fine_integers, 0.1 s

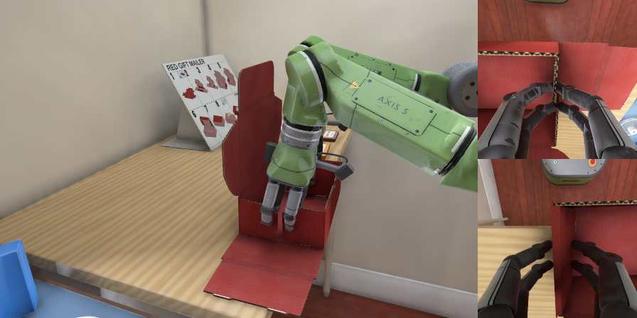R 530 -115 41, 0 0 -100, -2 100 0, 27, tips 19 -14 146, 18 29 147, -18 30 146, -18 -15 147. L 526 111 43, 19 0 -98, -2 100 0, 0, tips 18 1 144, 18 -12 144, -18 -7 143, -18 7 144. Base. Camera 378 621 357, 37 -86 -35, -92 -39 -3
53049,-11456,4146,321,-31386,-36,2711,1876,-1417,14640,1842,2894,14694,-1842,2958,14598,-1842,-1514,14659,52611,11131,4327,-266,29510,47,0,1824,126,14382,1842,-1200,14420,-1842,-655,14344,-1842,724,14388,0,0,0

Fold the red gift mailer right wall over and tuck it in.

53041,-11450,3878,329,-31385,-13,2201,1876,-1054,14642,1842,2756,14694,-1842,3058,14698,-1842,-1014,14660,52629,11146,4040,-270,29543,63,0,1851,-1452,13387,1842,347,13816,-1842,666,13715,-1842,-621,13776,6,0,2
